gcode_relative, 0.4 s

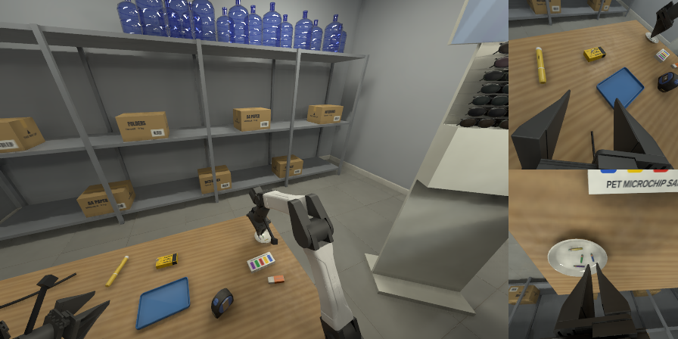R 512 -202 31, 34 13 -93, -35 94 0, 11. L 320 356 114, 61 -54 -58, -60 -79 11, 75. Camera -71 -23 677, 87 -22 -43, -25 -97 0

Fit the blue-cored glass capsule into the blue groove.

T1 G91 G1 X1.9 Y0.1 Z-3.5 A0.0 B-0.2 C-0.1 S11.3
